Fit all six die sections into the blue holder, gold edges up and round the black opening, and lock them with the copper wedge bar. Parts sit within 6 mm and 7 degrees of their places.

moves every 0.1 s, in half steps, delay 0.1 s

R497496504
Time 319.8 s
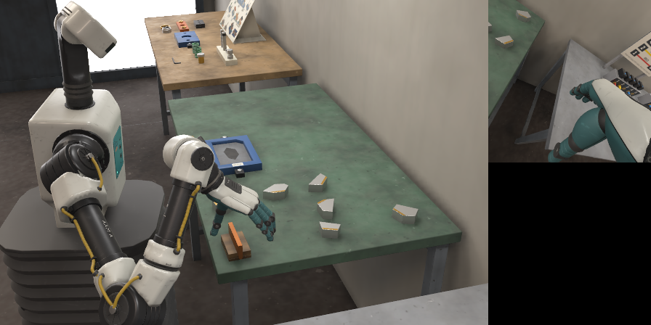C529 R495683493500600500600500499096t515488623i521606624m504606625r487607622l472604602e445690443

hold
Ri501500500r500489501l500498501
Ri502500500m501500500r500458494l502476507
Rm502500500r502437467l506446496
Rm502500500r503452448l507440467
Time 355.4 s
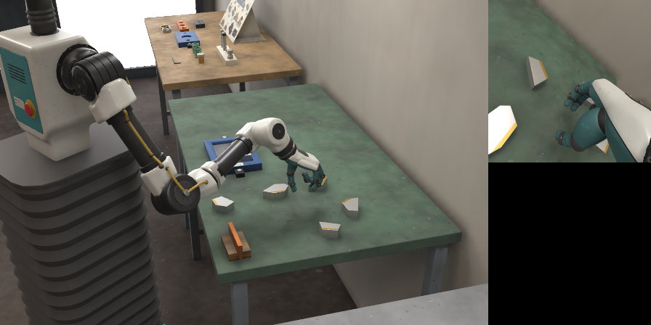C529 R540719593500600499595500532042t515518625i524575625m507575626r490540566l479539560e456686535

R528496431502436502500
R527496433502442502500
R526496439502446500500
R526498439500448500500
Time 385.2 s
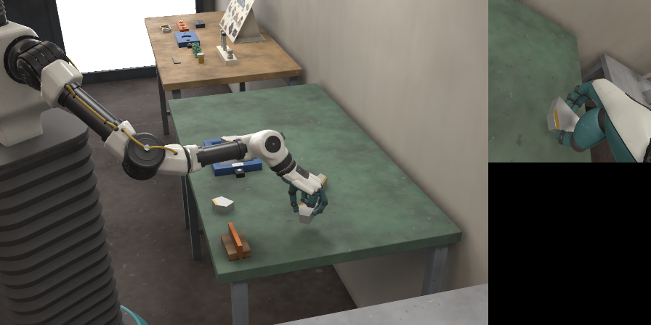C529 R539719565500600500598500481037t515519624i524573625m507569625r490543556l478542551e435667551

R462476557500514500500
R449482580500520500500
R440488599500526500500
R437492607500528500500
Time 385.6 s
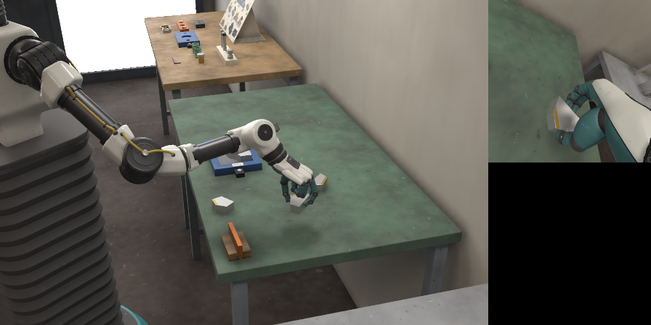C529 R532716576500600500596500471037t516519624i524573625m507569625r490543556l478542551e432671553

R437494610500530500500
R435494610500530500500
R435492610500528500500
R435494608500528500500
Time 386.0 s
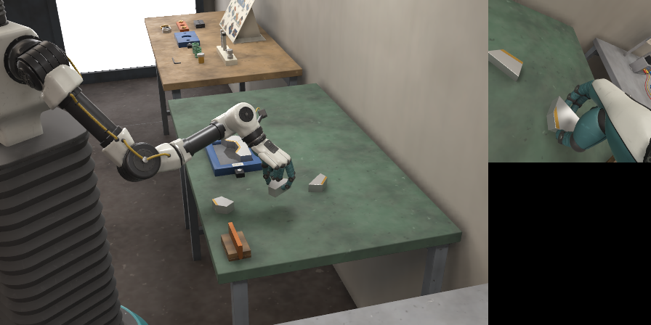C529 R519716599500600500587499451037t516519624i524573625m507569625r490543556l478542551e426682573

R435494608502528502500
R433494610502530502500
R435494610500530500500
R433494610500528500500
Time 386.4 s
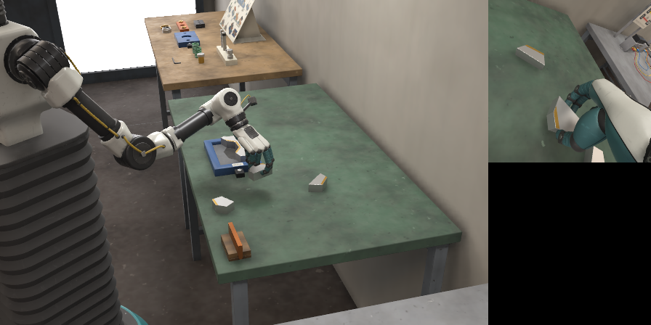C529 R506716622500600500575500434037t516519624i524574625m507569625r490543556l478542551e419685597

R435492608500528500500
R435494604500528500500
R440496599500526500500
R445498589500524500500
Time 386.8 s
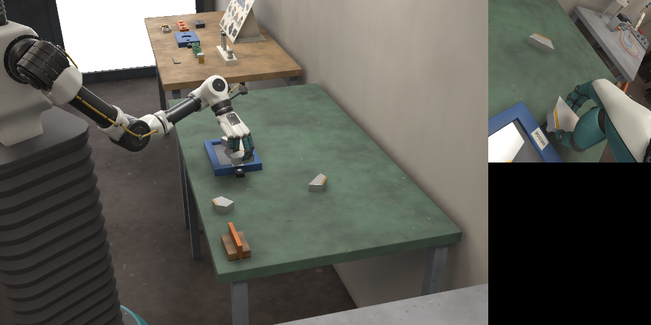C529 R492716645500600500559500420037t516519624i524574625m507569625r490543556l478542551e412680618

R459500565500518500500
R472504541502510500500
R485502518502506500500
hold
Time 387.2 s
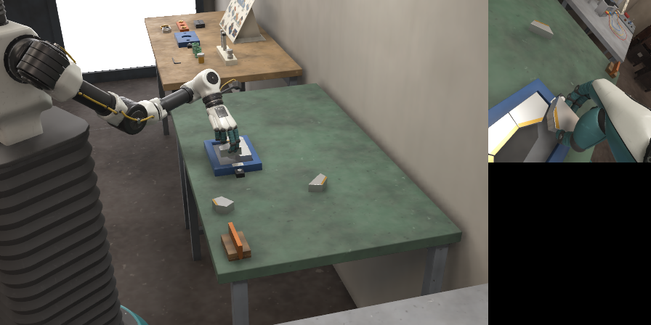C529 R483718660500600500548500412037t516519624i524573625m507569625r490543556l478542551e409673630

hold
hold
R496494499500498500500
R496496499
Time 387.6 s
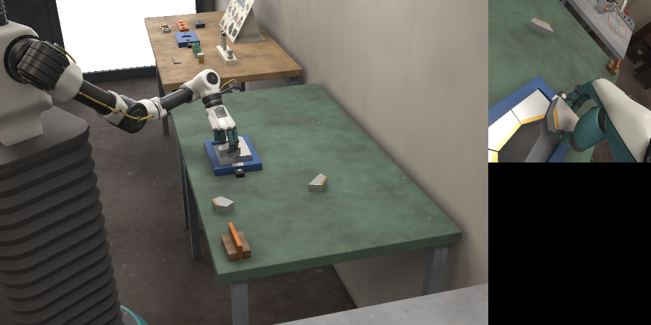C529 R483718661500600500547500412037t516519624i524574625m507569625r490543556l478542551e409673631

R496500499500498500500
R496502499
R496504499
R498504500
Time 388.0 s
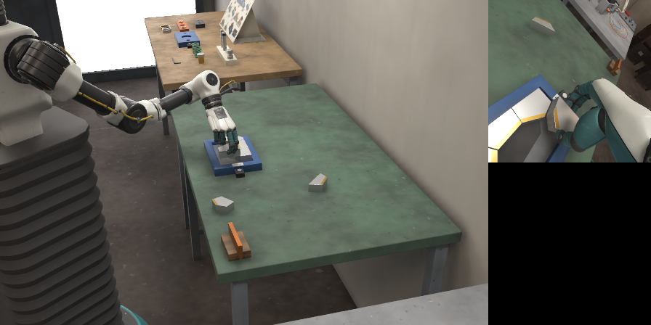C529 R483719661500600500548500412037t516519624i524574625m507569625r490543556l478542551e409673630

R498506500
R500504502
R500504502
R500502502
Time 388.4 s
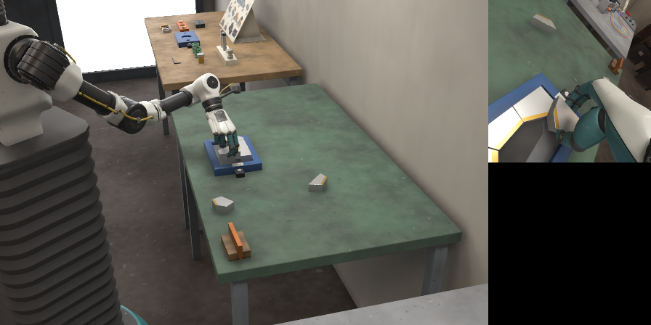C529 R483722661500600500548500412037t516519624i524574625m507569625r490543556l478542551e409673630

R498504500
R498504500
R496504501
R496504501
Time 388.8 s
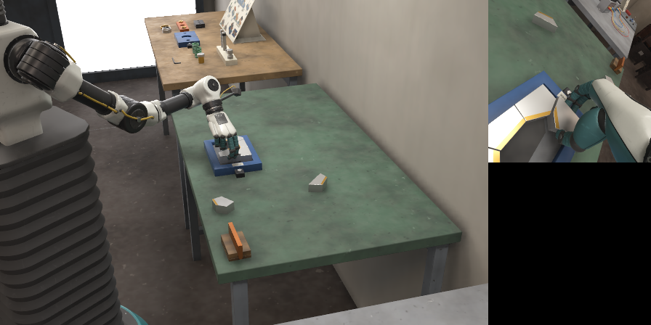C529 R483724661500600500548500412037t516519624i524574625m507569625r490543556l478541551e410673630

R496504501
R496504499t501524494
R498500500
hold
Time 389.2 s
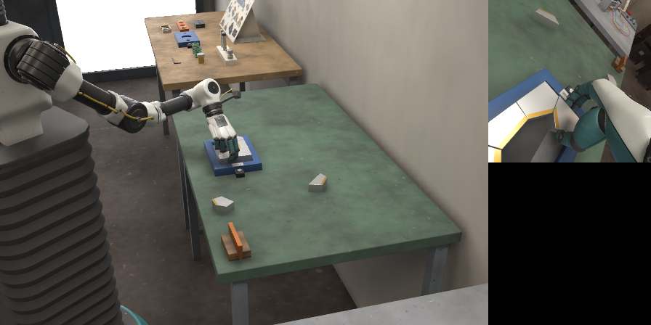C529 R483727661500600500548500412037t516519624i524574625m507569625r490543556l478542551e410673631

hold
R498498500t501518496i499491498m499492497
R498496500t500506499i500497499m500497499
Rt500499500i500501500m500501500
Rt500497500i500503500m500503500
Rt500496500i500505500m500505500
R496494499t500486500i500515500m500519500r500498503l500499501
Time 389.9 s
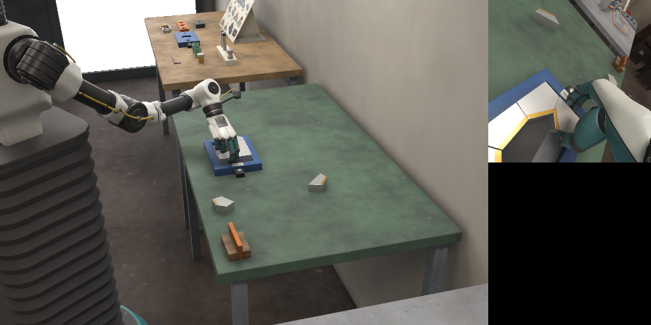C529 R483727661500600500548500412042t515516624i524575625m506570625r490543556l478542551e410673631

R496488499t500489500i500511500m500516500r500497504l501498505
R496480499t500494500i500506500m500510500r500500505l500499504
R496472499r500499504l500499503
R497466495t500501500r500500502l500500502
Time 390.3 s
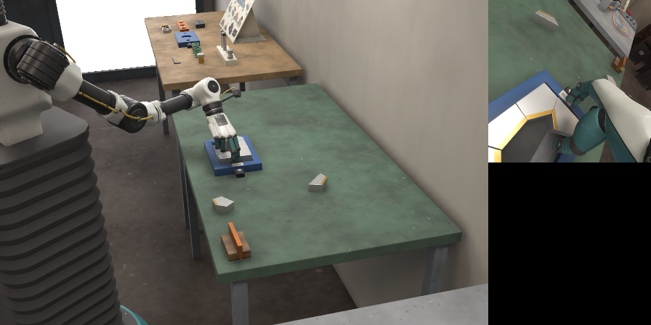C529 R483725661500600500548500412067t515505625i524588625m506587625r490541560l478540555e410673631

R496466471500496500500r500500502
R494472441500490500500r500500502l501500502
R492484408500484500500r500499503
R494490384500480500500r500500502l500500502
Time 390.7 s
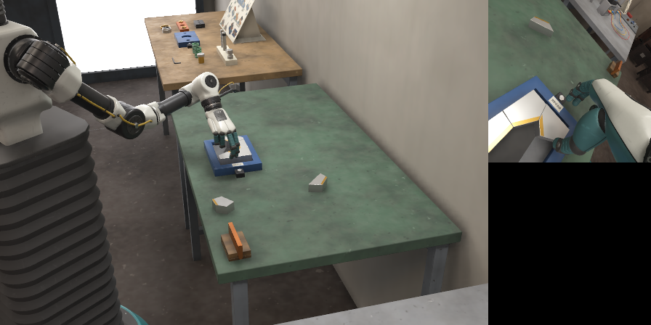C529 R483719655500600500551500414067t515506624i524588625m506588625r490541563l478540557e407678626

R491494372498480500500r500500502
R492496368498478500500l500500501
R492496368500478500500
R492498368500478500500
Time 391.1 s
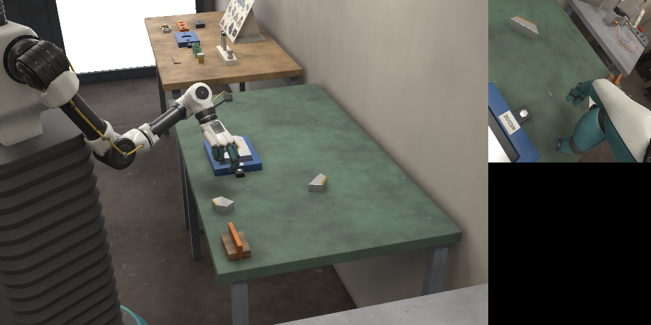C529 R481718625500600500565500424067t515506624i524588625m506588625r490540566l478539559e402694595

R493504376498480500500
R493510390498482500500
R494520425500486500500
R495528459
